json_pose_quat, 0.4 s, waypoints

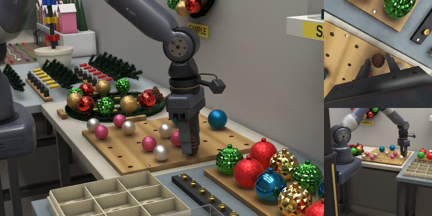R 465 -317 26, 4 -4 -100, -72 -70 0, 47. Base. Camera -32 -1342 423, 37 89 -26, 92 -40 -4
{"arm": {"position": [0.465, -0.317, 0.026], "rotation": [0.012, 0.921, -0.388, 0.029], "gripper": 0.047}, "base": [0.000, 0.000, 0.000]}

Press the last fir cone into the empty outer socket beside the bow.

{"arm": {"position": [0.464, -0.317, 0.026], "gripper": 0.031}}
